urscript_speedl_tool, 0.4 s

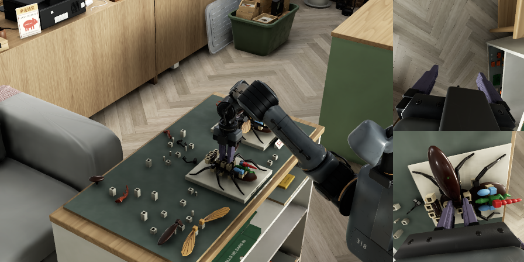R 132 1180 1681, 0 100 -3, 84 -2 -55, 23. L 195 1404 930, 0 100 0, -55 0 84, 94. Base. Camera 2110, 1 54 84, 100 -2 0

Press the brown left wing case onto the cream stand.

speedl(in_tool([-0.013, 0.002, -0.059, 0.01, 0.05, 0.00]), a=5) # right
rq_move(194) # right
speedl(in_tool([0.000, 0.000, 0.000, 0.00, 0.00, 0.00]), a=5) # left
rq_move(0) # left
set_base([0.000, 0.000, 0.000])
